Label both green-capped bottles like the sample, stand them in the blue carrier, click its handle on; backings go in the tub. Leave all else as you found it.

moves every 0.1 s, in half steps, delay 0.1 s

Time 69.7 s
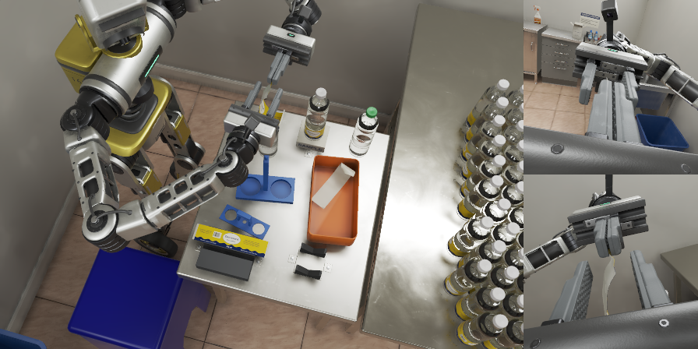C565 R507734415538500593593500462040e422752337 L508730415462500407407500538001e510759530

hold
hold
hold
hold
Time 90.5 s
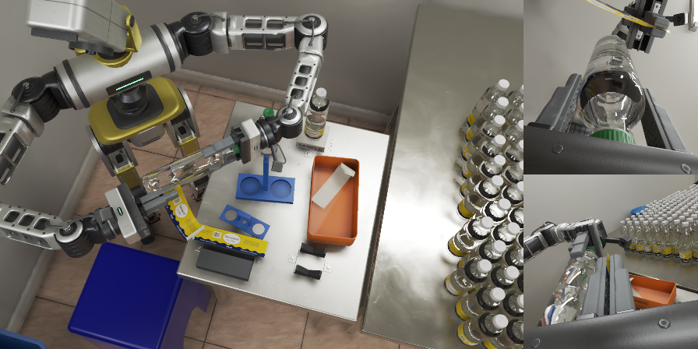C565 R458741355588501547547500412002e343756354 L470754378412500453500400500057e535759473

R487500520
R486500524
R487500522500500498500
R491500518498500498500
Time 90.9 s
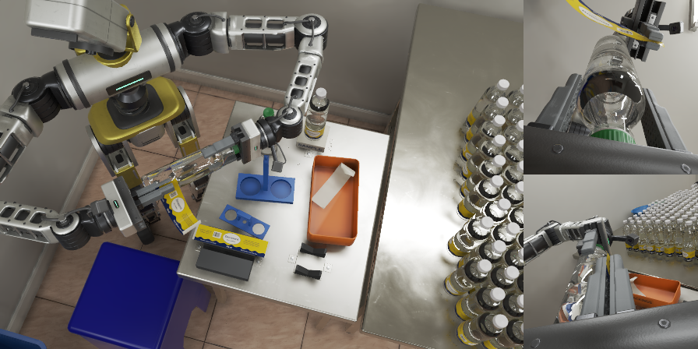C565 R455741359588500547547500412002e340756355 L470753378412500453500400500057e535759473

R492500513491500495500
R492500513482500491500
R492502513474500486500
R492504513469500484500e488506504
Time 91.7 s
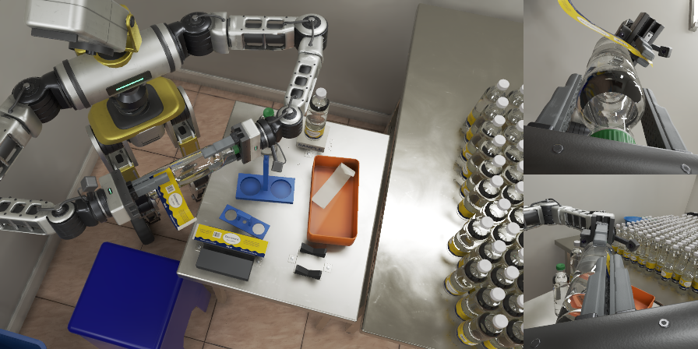C565 R452742364588500547543460419002e336759356 L470754378412500453500400500057e535759473

R495504509474500486500
R497504507480500491500
hold
R500500502498500498500
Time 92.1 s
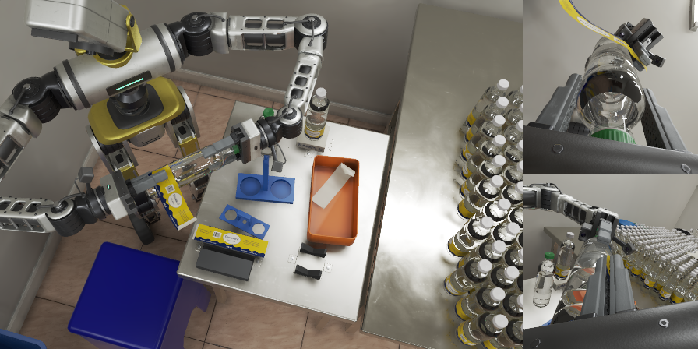C565 R452742366589500547539446426002e335761356 L470754378412501453499400500057e535759473

hold
hold
hold
hold
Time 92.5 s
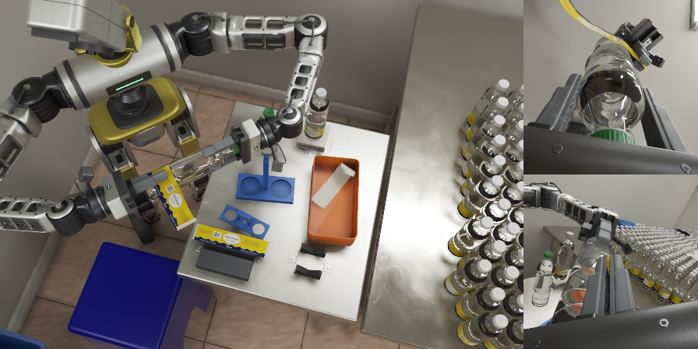C565 R452742366589500546539446426002e335761356 L470754378412501453499400500057e535759473

hold
hold
hold
hold
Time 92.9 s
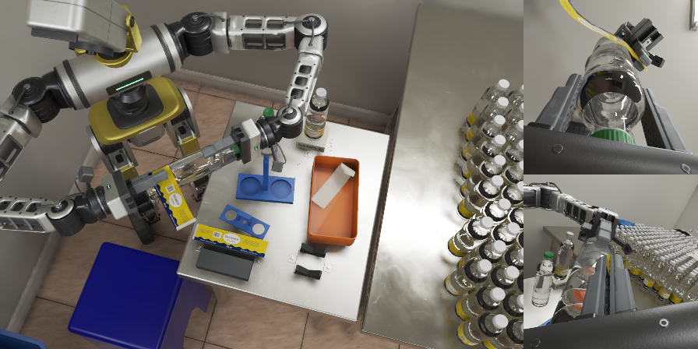C565 R452742366589500546539446426002e335761356 L470754378412501453499400500057e535759473

hold
R498502502493500497500
R499502504489500494500
R497504505482500491500
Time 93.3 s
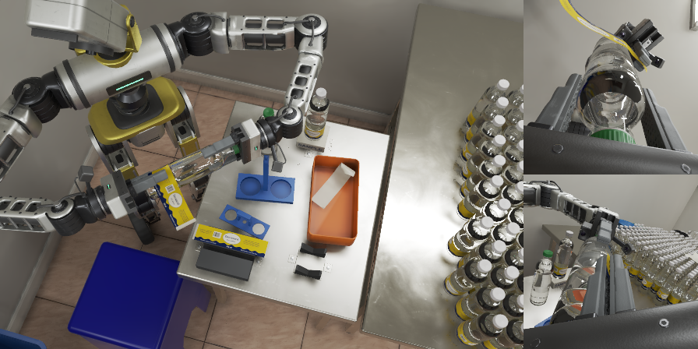C565 R452743366589500546538443427002e335761356 L470754378411501454499400500057e535759473

R497504507476500487500 L500494500
R497506507473500484500
R497506507473498484500
R499504506476498486500
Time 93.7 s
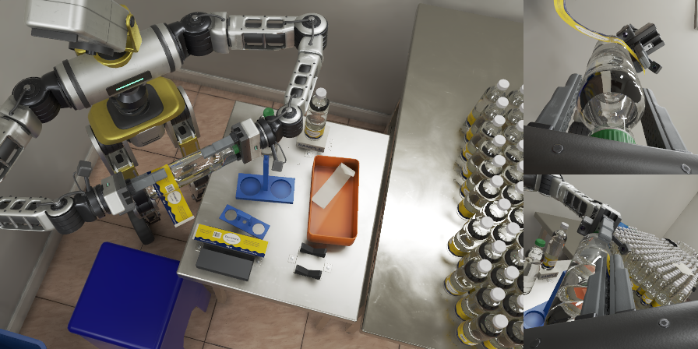C565 R451744367589500546533430437002e334763356 L470754378412503454496400500057e535759473

R499504504482498489500
R501502504489498492500
R500502502
hold
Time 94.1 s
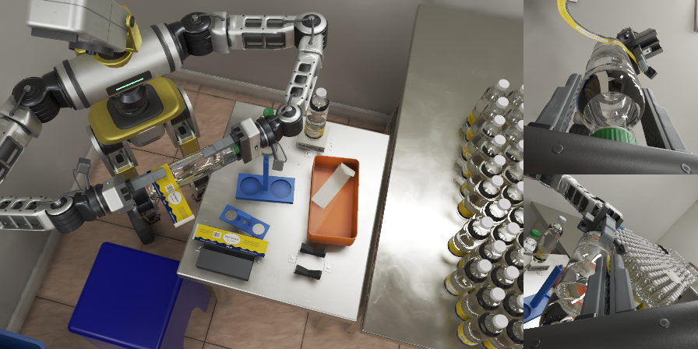C565 R451744367589501546529422444002e334764356 L470754378412503452496400500057e535758474

hold
hold
R501504504497498496510
R499506504
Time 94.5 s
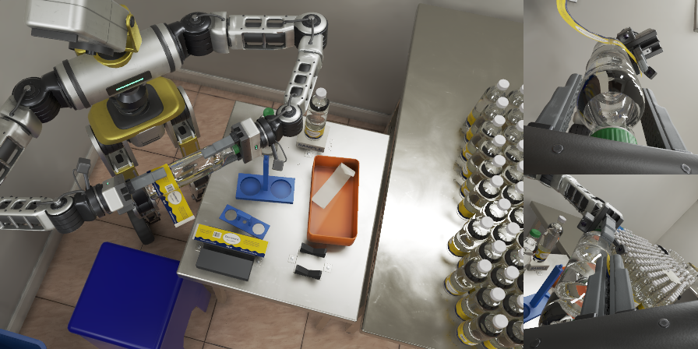C565 R451743367589500546529422444011e334764356 L470754378412504453496400499057e535758474

R497510509
R496512511500498498519
R495514517 L500488498494498511500
R493520521500498500540 L498484498
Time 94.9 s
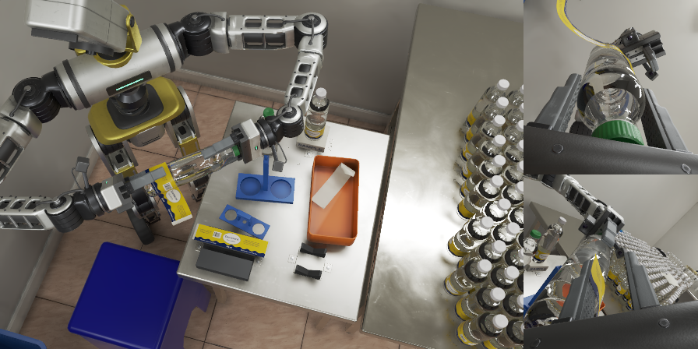C565 R450744368589499546528421445028e333765357 L470755378411505454495400497058e535758473

R491526524500498502540
R493536523500498502524e487506506 L496482499494500515490
R496532517 L494486501496500515490
R498530512 L496482501496500517490
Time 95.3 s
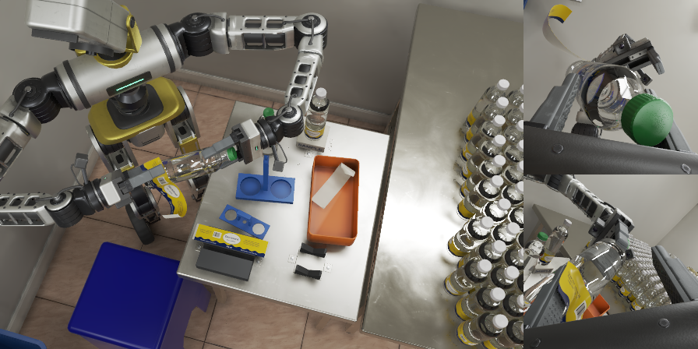C565 R448748373589498546527422444080e330767358 L470756378412506453494400499063e535759474

R505528505 L496480501496500517490
R514530496 L496482501498500514500
R524534484498498500500 L496480503
R531538479498500498490
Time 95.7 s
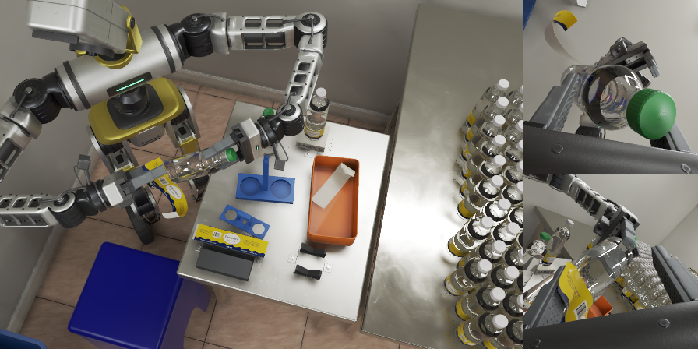C565 R449750373588496548528422444080e332769358 L472756377414510451489401499064e535758474

R531536479
R530528481496504501500 L473480508
R526522486
R523518490 L469474507
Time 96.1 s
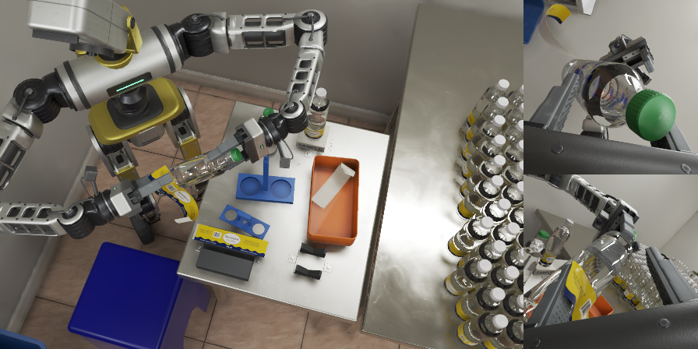C565 R452753370587496550529423443069e335771356 L474757377415512449487401498064e535757475

R519516495494506499500
hold
R518518501
hold
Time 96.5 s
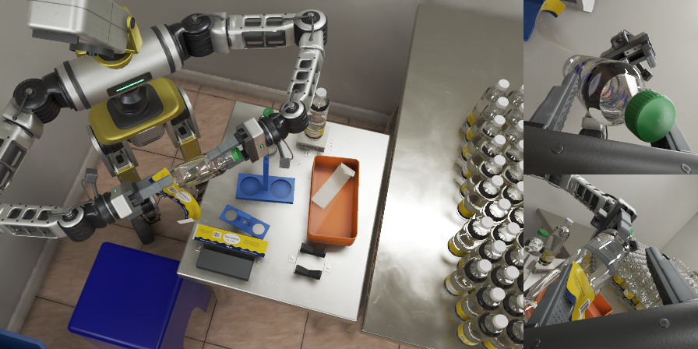C565 R452752368586496550529423444069e336771356 L474756377414512450488401497064e535757475

hold
hold
hold
hold
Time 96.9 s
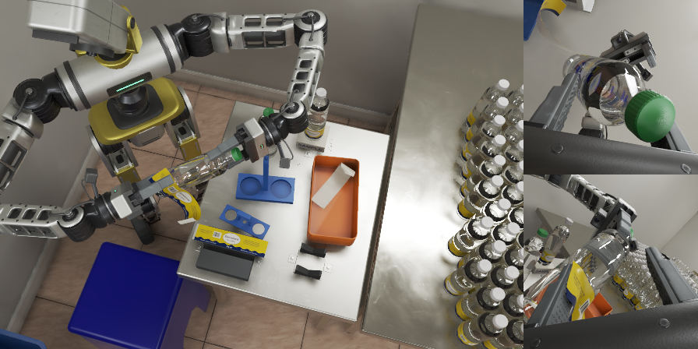C565 R452752368586496550529422444069e336771356 L474756377414512450488401497064e535757475

hold
hold
hold
hold
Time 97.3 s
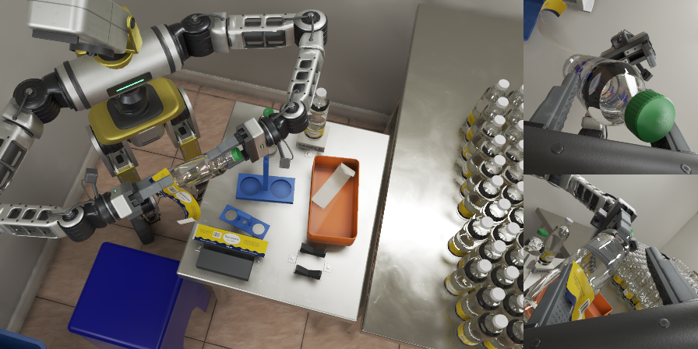C565 R452752368586496550529422444069e336771356 L474756377414512450488401497064e535757475

hold
hold
hold
hold
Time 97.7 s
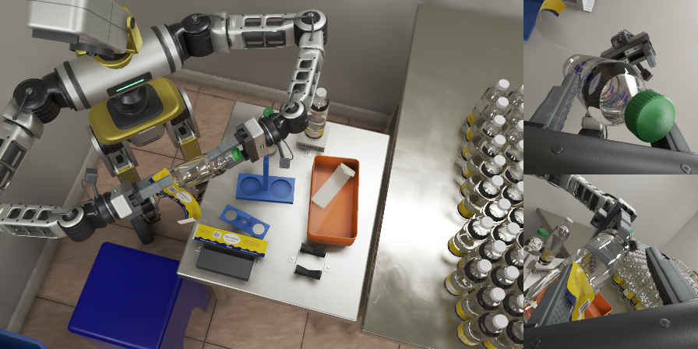C565 R452752368586496550529422444069e336771356 L474756377414512450488401497064e535757475

hold
hold
hold
hold
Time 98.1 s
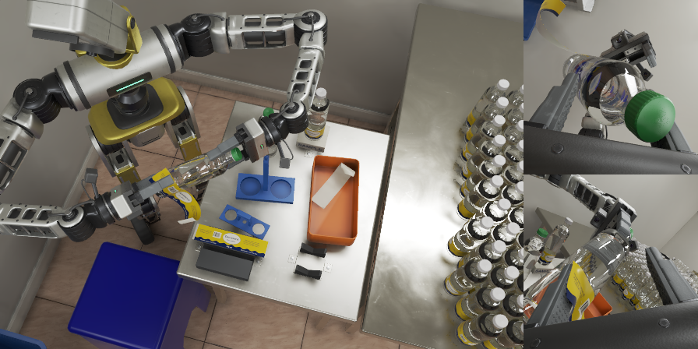C565 R452752368586496550529422444069e336771356 L474756377414512450488401497064e535757475

hold
hold
hold
hold
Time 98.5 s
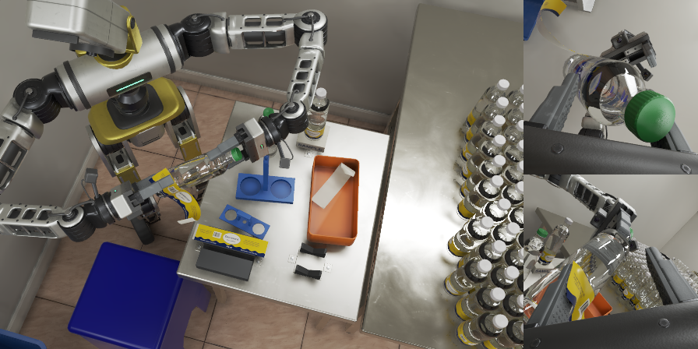C565 R452752368587496550529422444069e336771356 L474756377414512450488401497063e535757475

hold
hold
hold
hold
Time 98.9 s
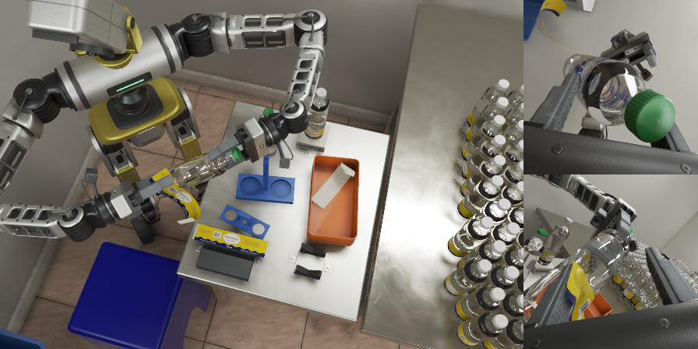C565 R452752368587496550529422444069e336771356 L474756377414512450488401497063e535757475

hold
hold
hold
hold
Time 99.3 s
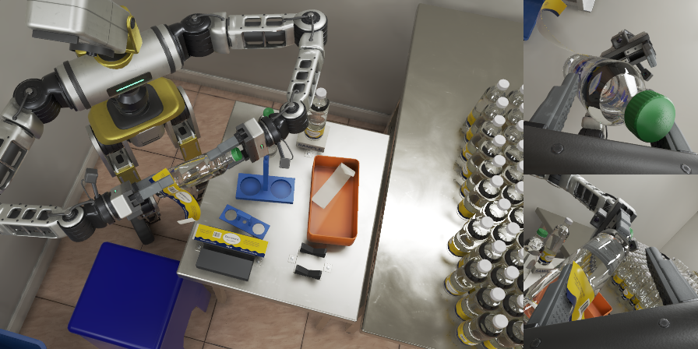C565 R452752368587496550529422444069e336771356 L474756377414512450488401497063e535757475

hold
hold
hold
L468474503
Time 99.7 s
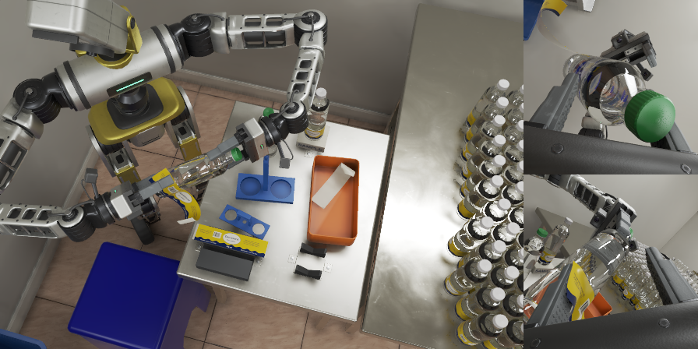C565 R452752368587496550529422444069e336771356 L474756377414512450488401497063e535757475

hold
hold
hold
hold
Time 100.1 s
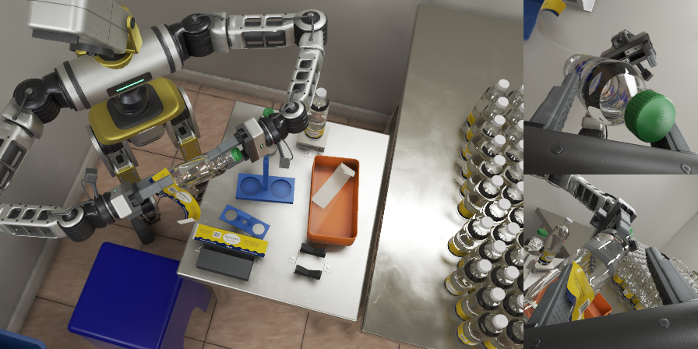C565 R452752368587496550529422444069e336771356 L474756377414512450488401497063e535757475

hold
hold
hold
hold
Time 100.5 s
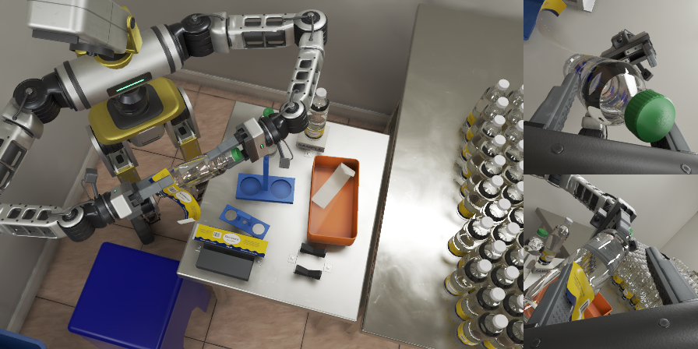C565 R452752368587496550529422444069e336771356 L474756377414512450488401497063e535757475

hold
hold
hold
hold
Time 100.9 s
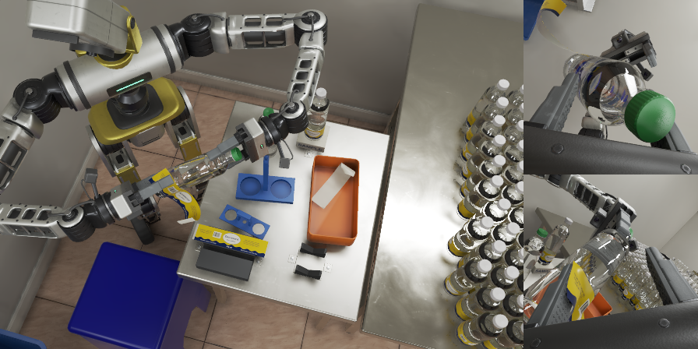C565 R452752368587496550529422444069e336771356 L474756377414512450488401497063e535757475

hold
hold
hold
hold
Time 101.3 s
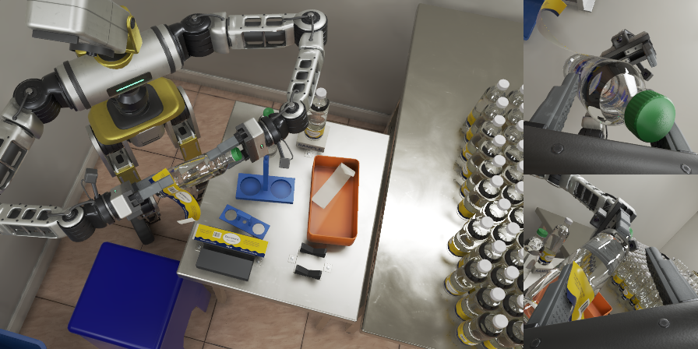C565 R452752368587496550529422444069e336771356 L474756377414512450488401497063e535757475

hold
hold
hold
hold
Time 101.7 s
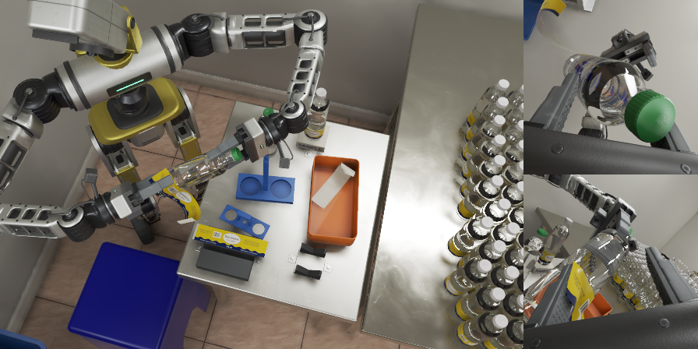C565 R452752368587496550529422444069e336771356 L474756377414512450488401497063e535757475

hold
hold
hold
hold
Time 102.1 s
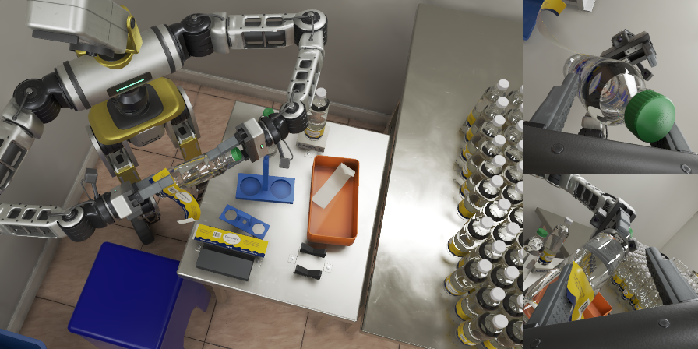C565 R452752368587496550529422444069e336771356 L474756377414512450488401497063e535757475

hold
R517516507
R514512512
R511508517
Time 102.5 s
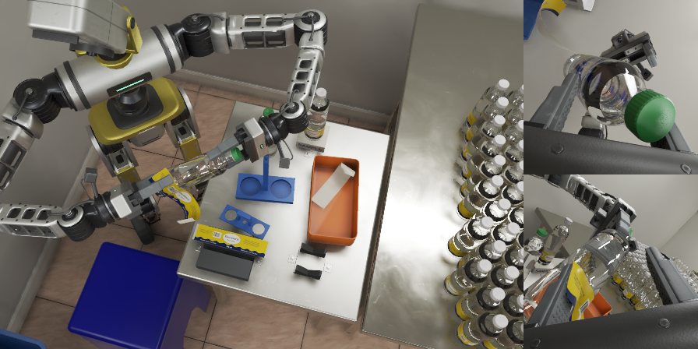C565 R452752369587496550529422444069e335771356 L474756377414512451488401497063e535757475

R507504521
R506500523
R506496523
R503494522
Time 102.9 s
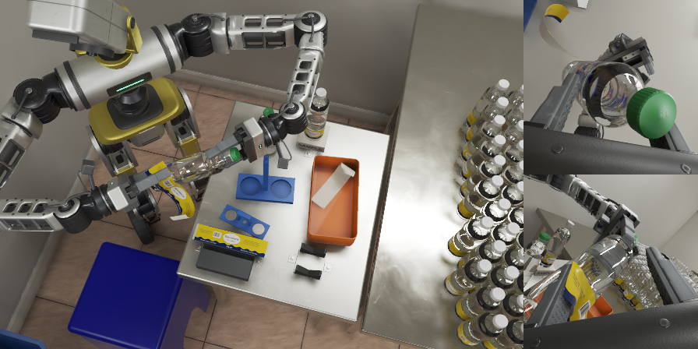C565 R450750372587497549529422444070e333769357 L473755377413508451492400498063e535758475

R503492522
R503494518
R504494514
hold
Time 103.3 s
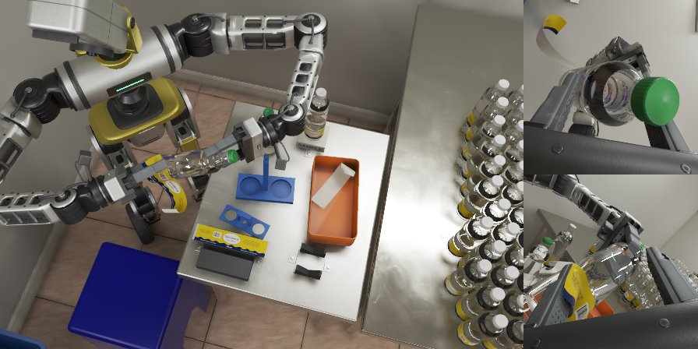C565 R449747376587497549529422445070e331767358 L472753378412504452496400500063e535759474

hold
hold
hold
hold
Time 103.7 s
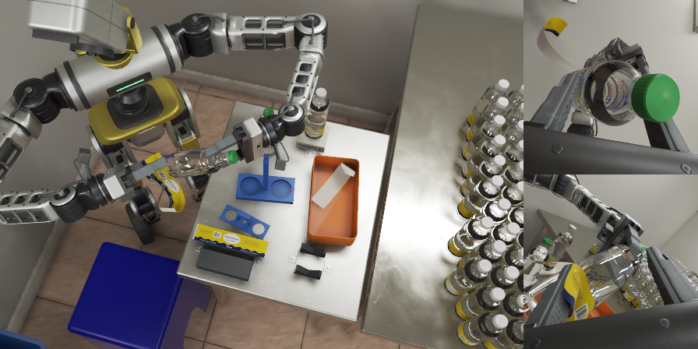C565 R449747376587497549528422445070e331767358 L472753377412503452496400500063e535759474

hold
hold
hold
hold
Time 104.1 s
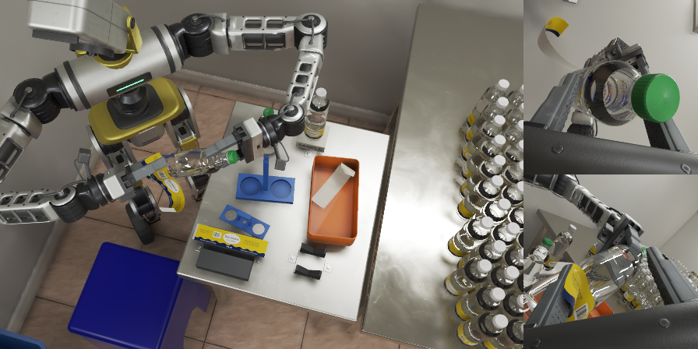C565 R449747376587497549528422445070e331767358 L472753377412503452496400500063e535759474

hold
hold
hold
hold
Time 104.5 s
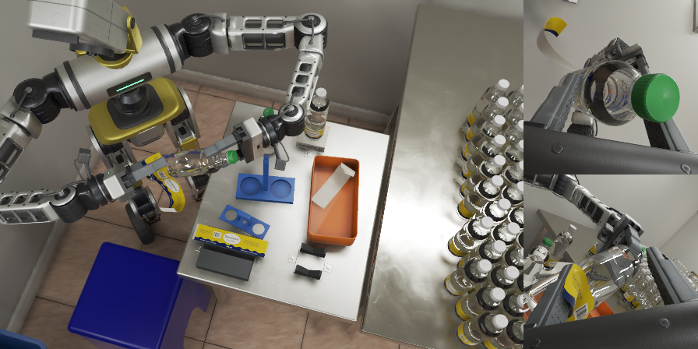C565 R449747376587497549528422445070e331767358 L472753377412503452496400500063e535759474

hold
R506502499
R504500497501502496500
R501500494503500495500
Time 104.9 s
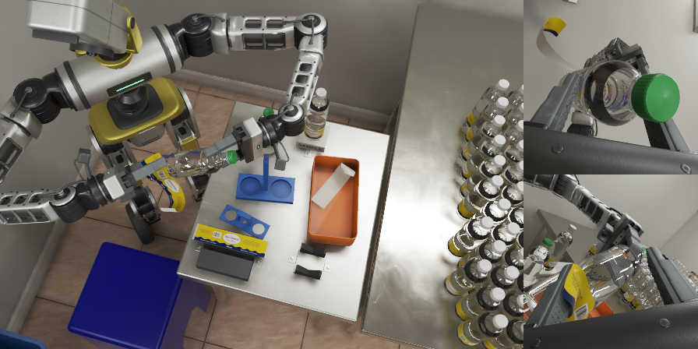C565 R449747376587497549528422445070e331768358 L472753377412503452496400500063e535759474

R498500490506500497500
R500502490513500504500
R502504490522500511500
R504506489531500516500
